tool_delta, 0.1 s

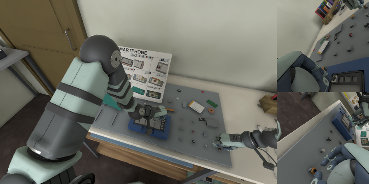R 385 610 195, -1 100 1, -93 -1 36, 6, tips 15 26 91, 15 53 92, 6 37 62, -9 34 55. L 125 575 330, 25 96 11, -87 28 -41, 0, tips 18 -37 67, 14 -40 105, 5 -36 62, -8 -33 56. Base. Head 22 48. Camera 642, 0 74 67, 100 0 0

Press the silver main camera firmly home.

R500500500500500500499t500500500i500500500m500500499r500500500 L500500501500500500501t500500500i500500500m500500500r500500500 B500500500
